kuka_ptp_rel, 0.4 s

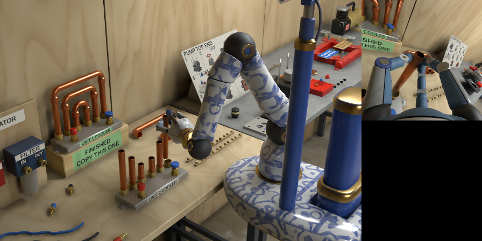R joints -49 23 18 137 92 -92 70, 409 172 205, 89 -45 -10, -45 -89 0, 11, tips 0 -29 146, 4 3 146, -6 3 146. Torso joints 522. Base. Camera -665 1375 1053, 57 -67 -47, -76 -65 0

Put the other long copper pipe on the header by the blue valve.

PTP_REL {A1 -3.20, A2 3.07, A3 -0.75, A4 -1.43, A5 2.24, A6 -3.95, A7 0.66}
GRIP(24.1)
